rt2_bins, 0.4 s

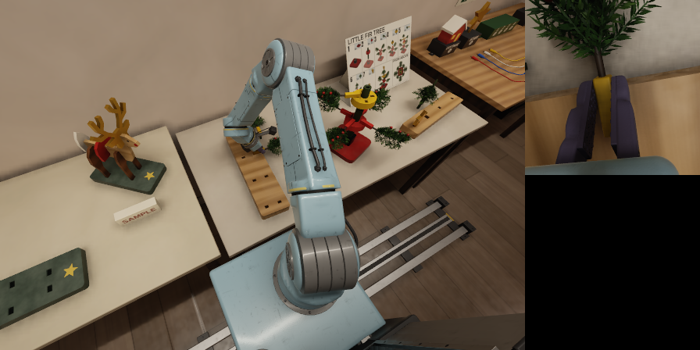R 559 -130 49, -4 -49 -87, -100 8 0, 13. Base. Camera 3 152 808, 49 -25 -83, -46 -89 0

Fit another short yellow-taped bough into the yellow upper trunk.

0 128 128 135 128 128 128 255 128 128 128
